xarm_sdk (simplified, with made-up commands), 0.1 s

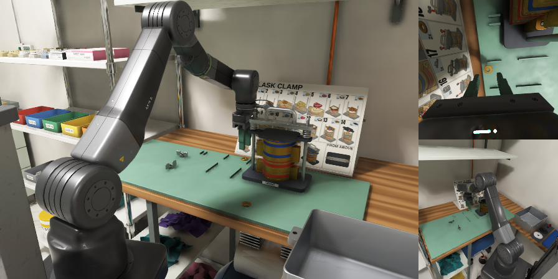R 629 -266 69, 0 0 -100, -95 32 0, 39. Base. Camera -401 -358 448, 92 20 -33, 20 -98 -2
arm.set_servo_cartesian([629.1, -266.3, 69.1, 179.8, -0.1, -108.9])
arm.set_gripper_position(300)
base.move(0.0, 0.0, 0.0)

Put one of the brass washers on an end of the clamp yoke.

arm.set_servo_cartesian([629.2, -266.5, 65.4, 179.8, -0.1, -108.9])
